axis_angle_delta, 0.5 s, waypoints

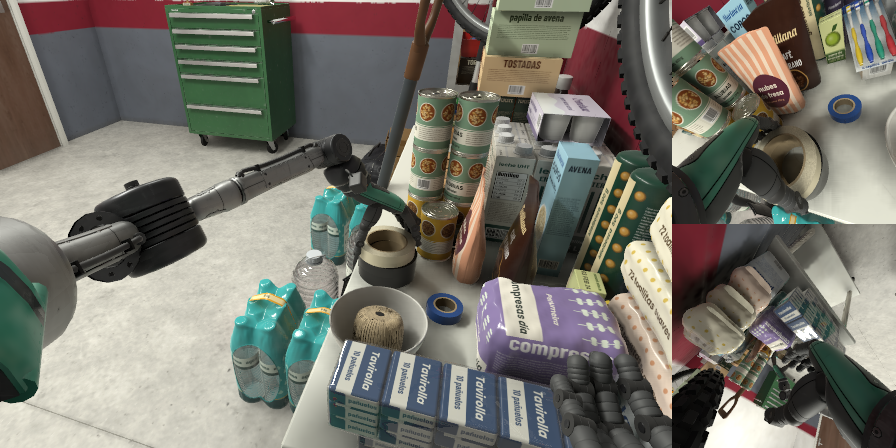R 534 62 318, 56 80 22, 13 18 -98, 73, tips 15 3 125, 21 91 126, 4 91 125, -12 91 122, -27 93 108. L 675 524 64, -2 -11 -99, -97 23 0, 96, tips 15 14 122, 21 -110 122, 4 -108 124, -13 -105 122, -28 -104 103. Camera 279 3 507, 41 75 -52, 88 -48 0

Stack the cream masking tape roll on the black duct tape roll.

right position: 0.0 0.0 0.0; gripper: 7.3; thumb: 0.0 0.0 0.0; index: 0.0 0.0 0.0; middle: 0.0 0.0 0.0; ring: 0.0 0.0 0.0; little: 0.0 0.0 0.0
left position: 0.0 0.0 0.0; rotation: 0.04 0.98 -0.18 0.1; thumb: 0.0 0.5 -0.2; index: 0.0 -0.6 -0.4; middle: 0.0 -0.5 -0.4; ring: 0.0 -0.5 -0.2; little: 0.0 -0.3 -0.2
